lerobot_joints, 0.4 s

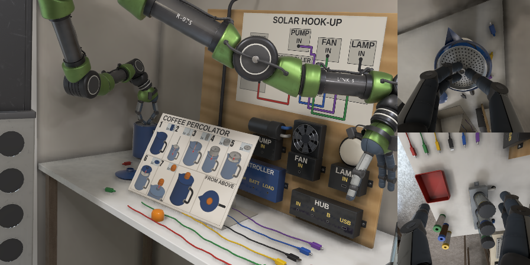R joints 42 59 31 -29 -117 -51, 542 -690 1061, 1 2 -100, 100 4 1, 126, tips 0 -75 146, 12 74 147, -12 74 147. L joints 31 22 80 30 -74 133, 612 457 983, 0 0 -100, 96 -26 0, 4, tips 0 11 145, 12 -10 147, -12 -11 147. Torso joints 761. Base. Camera -375 -1247 1382, 59 78 -22, 81 -59 7
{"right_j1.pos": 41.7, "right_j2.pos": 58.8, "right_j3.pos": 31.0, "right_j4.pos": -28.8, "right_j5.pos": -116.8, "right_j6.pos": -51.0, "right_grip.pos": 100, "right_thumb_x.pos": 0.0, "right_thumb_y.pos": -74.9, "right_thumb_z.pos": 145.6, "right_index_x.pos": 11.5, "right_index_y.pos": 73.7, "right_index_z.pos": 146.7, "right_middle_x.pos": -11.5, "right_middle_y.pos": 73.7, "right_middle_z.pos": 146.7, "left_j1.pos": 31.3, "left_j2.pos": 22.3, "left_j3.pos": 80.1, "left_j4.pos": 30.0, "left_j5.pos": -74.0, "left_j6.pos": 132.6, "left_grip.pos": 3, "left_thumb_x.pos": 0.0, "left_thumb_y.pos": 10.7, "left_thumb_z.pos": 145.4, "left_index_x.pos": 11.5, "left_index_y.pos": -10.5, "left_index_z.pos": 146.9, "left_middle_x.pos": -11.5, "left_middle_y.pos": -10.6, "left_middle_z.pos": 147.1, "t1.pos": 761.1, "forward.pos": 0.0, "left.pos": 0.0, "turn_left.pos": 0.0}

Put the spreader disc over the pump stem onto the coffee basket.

{"right_j1.pos": 41.6, "right_j2.pos": 58.8, "right_j3.pos": 31.0, "right_j4.pos": -28.8, "right_j5.pos": -116.9, "right_j6.pos": -50.9, "right_grip.pos": 100, "right_thumb_x.pos": 0.0, "right_thumb_y.pos": -74.8, "right_thumb_z.pos": 145.6, "right_index_x.pos": 11.5, "right_index_y.pos": 73.6, "right_index_z.pos": 146.8, "right_middle_x.pos": -11.5, "right_middle_y.pos": 73.6, "right_middle_z.pos": 146.8, "left_j1.pos": 31.4, "left_j2.pos": 22.1, "left_j3.pos": 78.3, "left_j4.pos": 30.3, "left_j5.pos": -72.3, "left_j6.pos": 131.5, "left_grip.pos": 0, "left_thumb_x.pos": 0.0, "left_thumb_y.pos": 6.6, "left_thumb_z.pos": 143.7, "left_index_x.pos": 11.5, "left_index_y.pos": -6.9, "left_index_z.pos": 145.0, "left_middle_x.pos": -11.5, "left_middle_y.pos": -5.8, "left_middle_z.pos": 145.1, "t1.pos": 761.2, "forward.pos": -0.1, "left.pos": 0.0, "turn_left.pos": 0.0}
